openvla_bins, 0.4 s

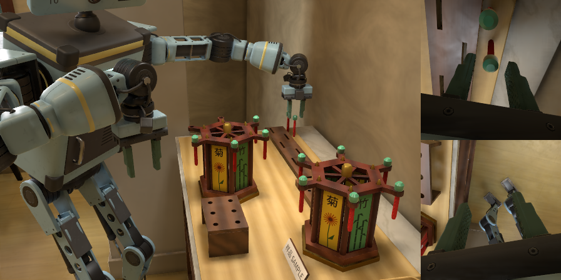R -149 62 911, 3 92 40, -84 24 -49, 52. L 343 -102 1638, 2 91 40, 100 -5 6, 38. Base. Camera 683, -3 -92 -40

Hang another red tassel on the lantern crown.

128 128 128 128 128 128 120 128 132 130 128 128 128 32 128 128 128
